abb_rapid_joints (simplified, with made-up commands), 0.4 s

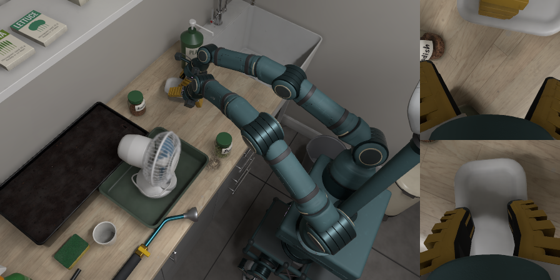R joints -14 67 -30 43 28 48 138, 821 -112 102, 44 25 -86, 50 -86 1, 39. L joints -19 56 -1 68 -35 35 -26, 748 -23 127, 50 -11 -86, -79 -46 -40, 85. Torso joints 124. Camera 248 665 1145, 25 -48 -84, -83 -56 7
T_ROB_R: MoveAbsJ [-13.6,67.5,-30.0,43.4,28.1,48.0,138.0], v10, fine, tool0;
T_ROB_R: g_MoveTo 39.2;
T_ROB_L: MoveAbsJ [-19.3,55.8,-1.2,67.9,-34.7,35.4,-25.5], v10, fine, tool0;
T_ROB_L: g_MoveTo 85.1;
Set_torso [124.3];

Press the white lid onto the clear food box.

T_ROB_R: MoveAbsJ [-12.8,68.9,-29.2,44.6,28.6,45.4,136.7], v60, fine, tool0;
T_ROB_R: g_MoveTo 37.8;
T_ROB_L: MoveAbsJ [-19.3,56.0,-1.1,67.7,-34.7,35.5,-25.6], v10, fine, tool0;
T_ROB_L: g_MoveTo 85.0;
